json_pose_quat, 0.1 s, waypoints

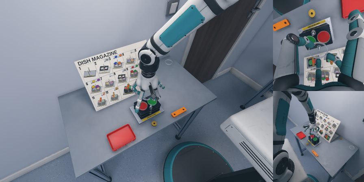R 459 331 147, 0 -1 -100, 92 38 0, 51, tips 0 -33 136, 105 -34 135, 20 27 135, -20 27 135, -97 -32 142. Base. Camera 105 537 687, 57 -24 -78, -39 -92 0
{"arm": {"position": [0.459, 0.331, 0.147], "rotation": [0.002, 0.556, 0.831, -0.002], "gripper": 0.051, "thumb": [0.000, -0.033, 0.136], "index": [0.105, -0.034, 0.135], "middle": [0.020, 0.027, 0.135], "ring": [-0.020, 0.027, 0.135], "little": [-0.097, -0.032, 0.142]}, "base": [0.000, 0.000, 0.000]}

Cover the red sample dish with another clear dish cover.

{"arm": {"position": [0.446, 0.356, 0.107], "rotation": [0.002, 0.546, 0.838, 0.001], "gripper": 0.035, "thumb": [0.000, -0.026, 0.132], "middle": [0.018, 0.022, 0.133], "ring": [-0.017, 0.020, 0.132], "little": [-0.100, -0.033, 0.140]}}
